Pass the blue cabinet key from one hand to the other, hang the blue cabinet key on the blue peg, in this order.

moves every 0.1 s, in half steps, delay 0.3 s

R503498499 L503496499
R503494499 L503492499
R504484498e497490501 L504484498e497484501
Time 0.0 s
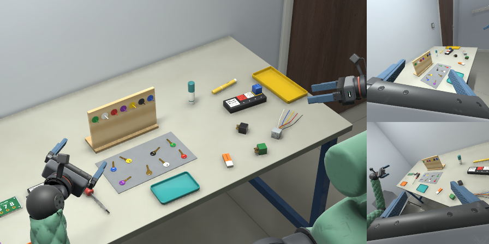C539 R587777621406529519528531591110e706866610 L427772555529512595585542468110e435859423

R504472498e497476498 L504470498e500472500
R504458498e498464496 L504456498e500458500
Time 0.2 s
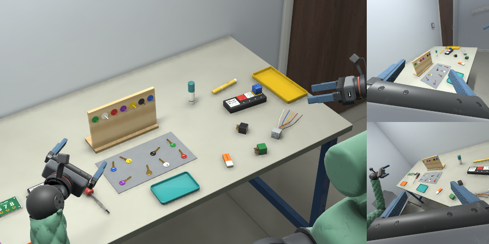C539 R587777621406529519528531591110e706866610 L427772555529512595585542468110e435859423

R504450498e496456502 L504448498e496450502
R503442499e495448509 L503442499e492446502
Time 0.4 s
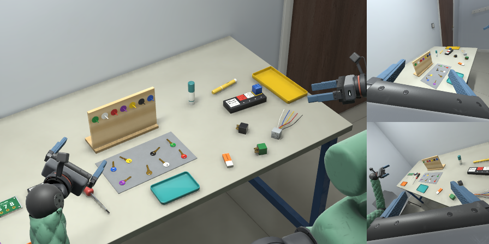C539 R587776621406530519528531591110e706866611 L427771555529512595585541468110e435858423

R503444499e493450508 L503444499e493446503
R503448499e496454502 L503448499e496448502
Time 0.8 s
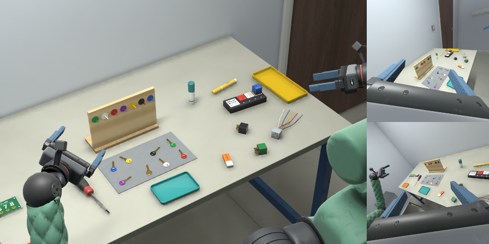C539 R587765621406529519528531591110e706856611 L427760555529512595585542468110e434849423

R504454498e497458501 L503452499e497452501
R504454498e497458501 L503452499e497452501
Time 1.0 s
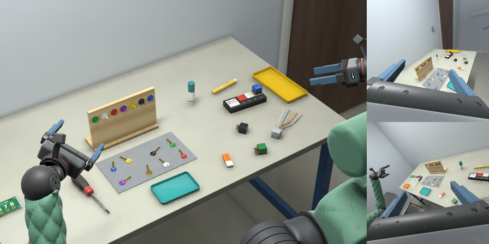C539 R587761621406529519528531591110e705851612 L427757555529512595585542468110e434844423

R504454498e496458500 L503454499e497454501
R501456498e497460498 L504454498e499456502
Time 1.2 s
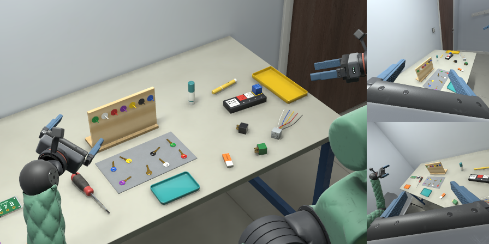C539 R587756621406530519528531591110e705847612 L427751555529512595585542468110e434839423

R503452499e496458500 L504452498e497452501
R503454499e497460498 L504454498e497454501
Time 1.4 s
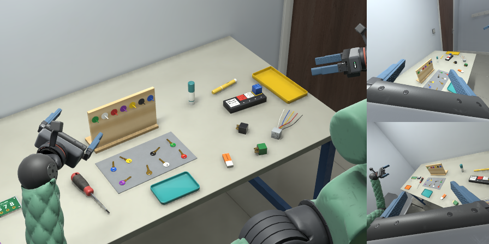C539 R587751621406530519528531591110e706842612 L427746555529512595585542468110e434835423

R504454498e497458498 L503452499e497452501
R504458498e498462496 L503456499e500456500
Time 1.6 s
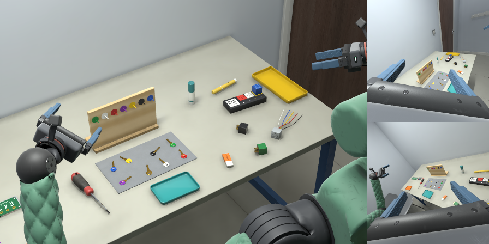C539 R587747621406530519528531591110e705837612 L427742555529512595585542468110e434830423

R504464498e501468491 L504462498e503460499
R503476499e500480493 L504476498e503474499
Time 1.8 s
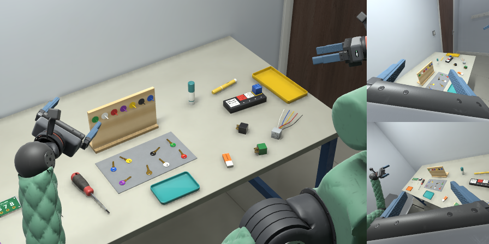C539 R587742621406529519528531591110e705833612 L427738555529512595585542468110e434826423

hold
hold
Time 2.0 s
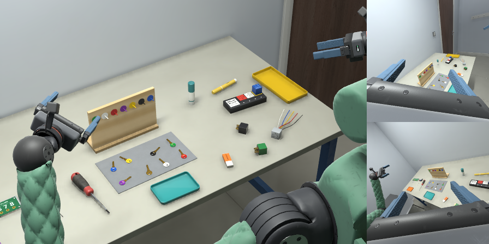C539 R587738621406530519528531591110e706829611 L427733555529512595585542468110e434821423

hold
hold
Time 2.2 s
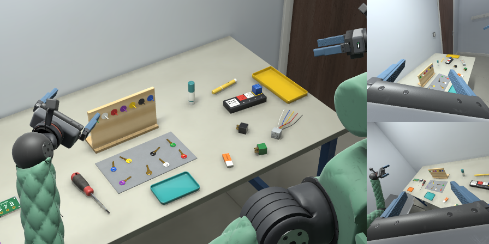C539 R587737621406529519528531591110e706826610 L427732555529512595585542468110e435818423

hold
L505512508497500501500
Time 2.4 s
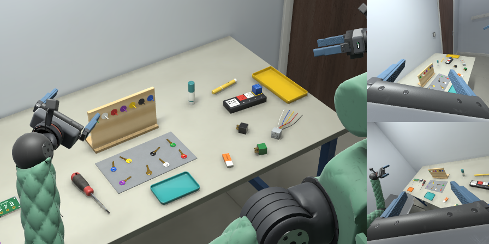C539 R587737621406529519528531591110e706826610 L427732555529512595585542468110e435819423

L505534519494498499460
L504560533489496496460
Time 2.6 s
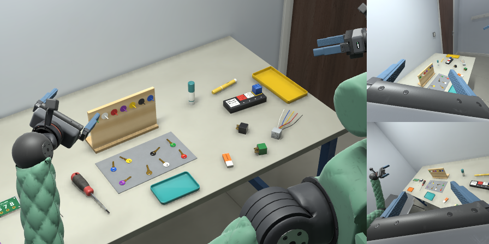C539 R587737621406529519528531591110e706826610 L426732555529512595585542468110e435818423

L501576540487496495460
L503588546484496495460
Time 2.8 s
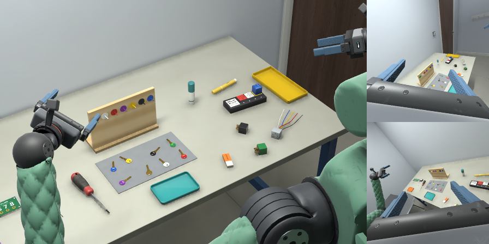C539 R587737621406529519528531591110e706826610 L427734556529514595585541468110e435818423

L502596550483496494461
L504600551481496493500
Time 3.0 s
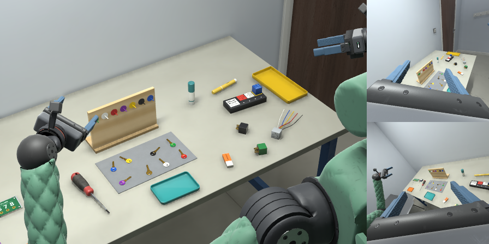C539 R587737621406530519528531591110e706826611 L427741560528517594587538467076e436819421

L502600550481494493500
L502598550480494495500e483468494
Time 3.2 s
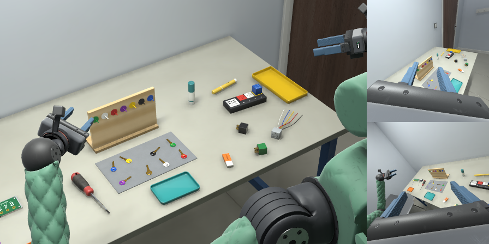C539 R587737621406530519528531591110e706826611 L427748564528520594587536467048e436819420

L503602553480494495500e478464501
L503598553483494494500e476466509
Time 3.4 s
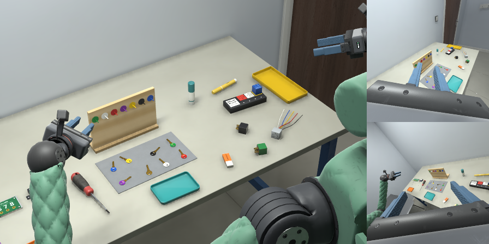C539 R587737621406530519528531591110e706826611 L427761571527527592589530465030e436818419

L503602553483494494500
L502600550480496495500
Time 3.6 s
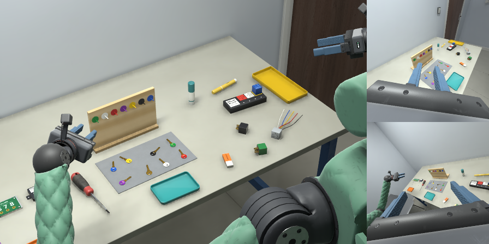C539 R587737621406530519528531591110e706826611 L427772576525533591590526465030e435816419

L502600550480496495500
L501598552483494494500
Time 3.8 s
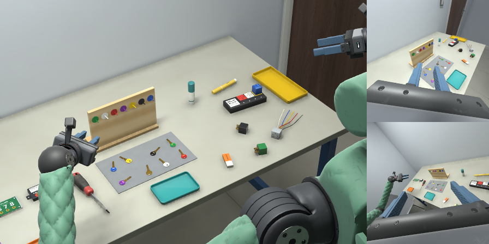C539 R587737621406530519528531591110e706826610 L427783582525538589591521466030e433813419

L502598550483494494500
L502598550481494493500
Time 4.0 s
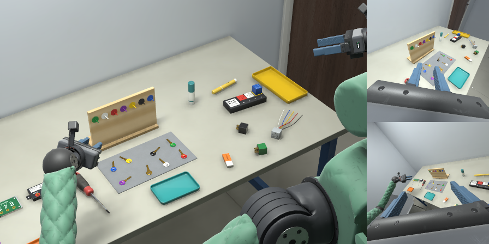C539 R587737621406530519528531591110e706826611 L427791586524543587592518465030e431810421

L503596549483496494500
L506590548484496495500
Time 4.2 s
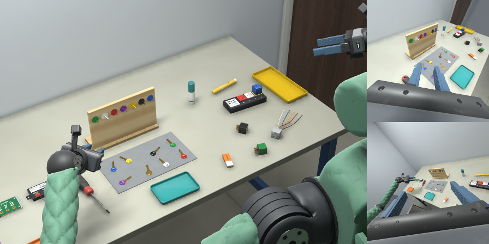C539 R587737621406530519528531591110e706826611 L427805593524549584593513466030e428808424

L508586545486496496500
L509576540488496497500
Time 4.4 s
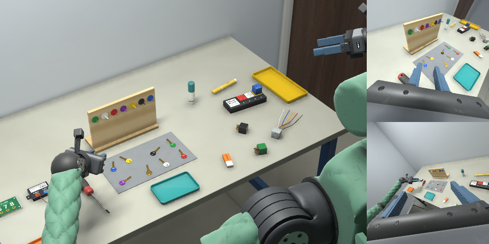C539 R587737621406530519528531591110e706826611 L427815599524554581594508467030e426807429

L511564532489498498500
L510548527492498498500
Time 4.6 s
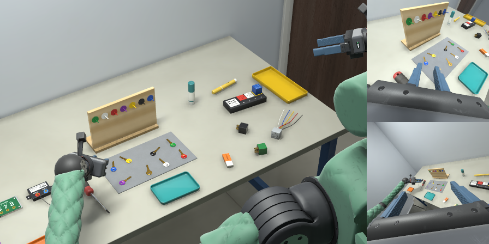C539 R587737621406530519528531591110e706826611 L427825604524558578595505468030e426809434

L509532517494498499500
L505514508
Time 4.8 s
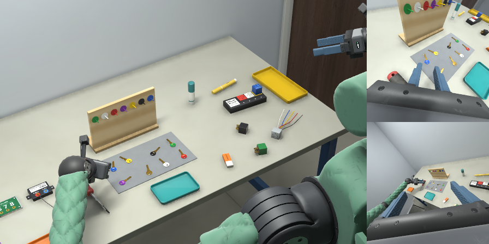C539 R587737621406530519528531591110e706826611 L428833608523561576595502469030e426813439

L503502502
hold
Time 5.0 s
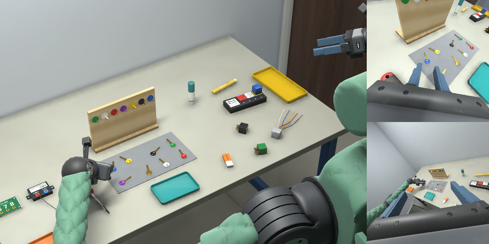C539 R587737621406530519528531591110e706825611 L429837610524562575595501469030e427816444

hold
hold
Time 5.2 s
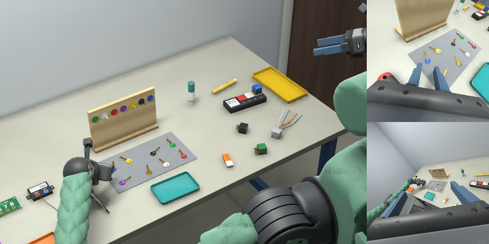C539 R587737621406530519528531591110e706825611 L429840611523563574595500470030e428818445

hold
hold
L505492496
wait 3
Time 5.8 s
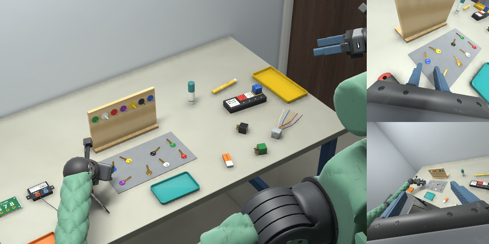C539 R587737621406530519528531591110e706826611 L429840611523563574595500470030e428818445

L507504511
L511512525500498500500
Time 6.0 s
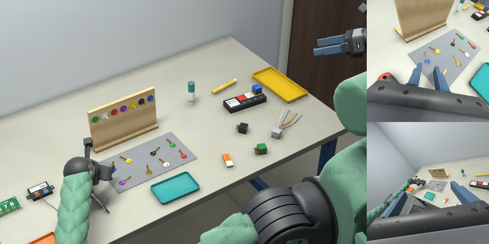C539 R587737621406530519528531591110e706826611 L429839611523563574595500470030e428817445

L515520537500496500500
L516524540500496500500
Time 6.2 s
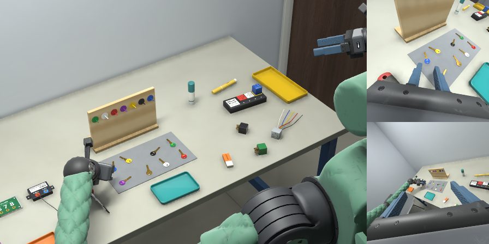C539 R587737621406530519528531591110e706826611 L429839611523563574595500470030e428817445

L514524534
L511522525
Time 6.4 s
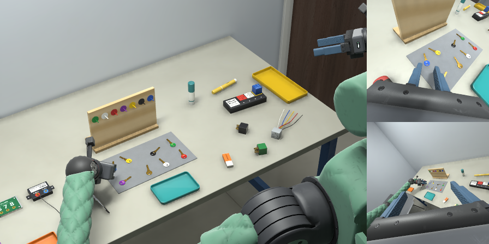C539 R587737621406530519528531591110e706826611 L430841614523563574596500470030e428819448

L507518516
L505514510
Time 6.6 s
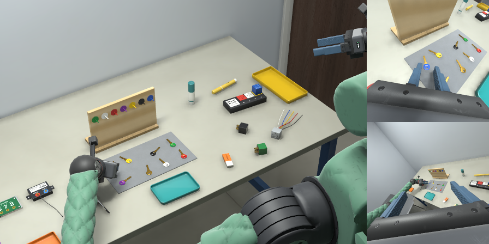C539 R587737621406530519528531591110e706826611 L432843618522563574596500471030e430823452

L504506505
L503502502
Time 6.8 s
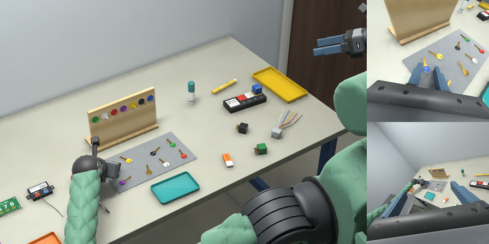C539 R587737621406530519528531591110e706825611 L433847621522563574596500472030e431825454

hold
L501496498500498500470
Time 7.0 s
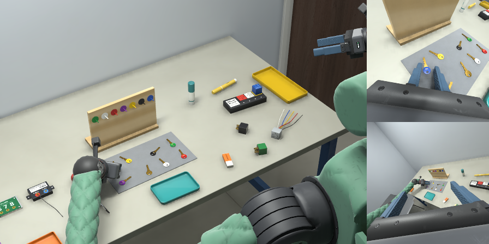C539 R587737621406530519528531591110e706825611 L433848622522563574596500472030e432827456

hold
hold
L503496499
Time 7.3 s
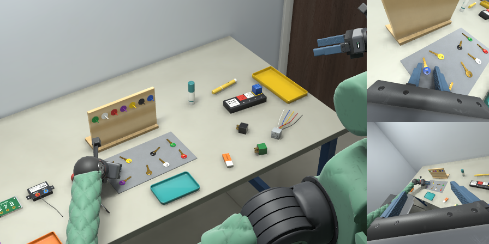C539 R587737621406530519528531591110e706825611 L433849622522563574596500472030e432827456

hold
hold
